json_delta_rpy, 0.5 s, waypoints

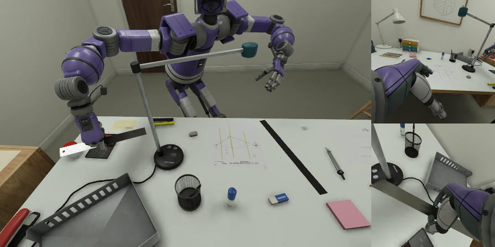R 254 -687 143, -33 10 -94, 89 -30 -34, 17, tips 18 23 108, 17 66 110, 7 45 63, -10 43 56. L 405 92 140, -30 -65 -70, -83 54 -15, 96, tips 15 12 123, 21 -106 124, 4 -106 125, -13 -107 122. Camera 817 -687 602, -62 42 -66, 61 78 -8

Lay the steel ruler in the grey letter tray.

{"right": {"position": {"x": 158.0, "y": -106.0, "z": 72.6}, "rotation": {"roll": -14.0, "pitch": -28.6, "yaw": -10.0}, "grip": 0.02, "thumb": {"thumb_x": -1.3, "thumb_y": 4.2, "thumb_z": -2.9}, "index": {"index_x": 1.7, "index_y": -8.7, "index_z": -4.4}, "middle": {"middle_x": 0.0, "middle_y": 0.0, "middle_z": -0.1}, "ring": {"ring_x": 0.0, "ring_y": 0.0, "ring_z": -0.1}}, "left": {"position": {"x": 0.1, "y": 0.2, "z": 0.2}}}
